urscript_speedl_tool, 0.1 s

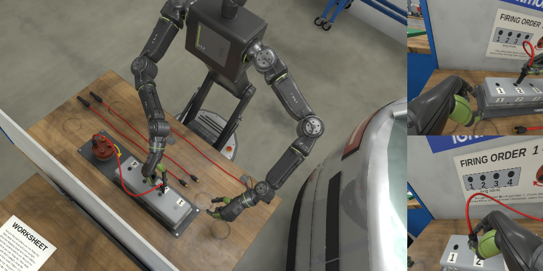R -15 1188 453, 48 70 -53, -74 0 -67, 2, tips 17 35 123, 16 60 124, 7 45 63, -10 43 56, -22 42 50. L 185 1240 397, -63 71 33, 47 1 88, 17, tips 15 -25 124, 15 -69 126, 7 -44 74, -10 -40 66, -21 -39 59. Base. Camera 1369, 11 86 50, 99 -12 0

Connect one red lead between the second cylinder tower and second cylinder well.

speedl(in_tool([-0.035, 0.009, 0.021, -0.06, 0.00, -0.06]), a=5) # right
rq_move(255) # right
set_thumb([0.000, 0.000, 0.000]) # right
set_index([0.000, 0.000, 0.000]) # right
set_middle([0.000, 0.000, 0.000]) # right
set_ring([0.000, 0.000, 0.000]) # right
set_little([0.000, 0.000, 0.000]) # right
speedl(in_tool([0.000, 0.000, 0.000, 0.00, 0.00, 0.00]), a=5) # left
rq_move(210) # left
set_thumb([0.000, 0.000, 0.000]) # left
set_index([0.000, 0.000, 0.000]) # left
set_middle([0.000, 0.000, 0.000]) # left
set_ring([0.000, 0.000, 0.000]) # left
set_little([0.000, 0.000, 0.000]) # left
set_base([0.000, 0.000, 0.00])
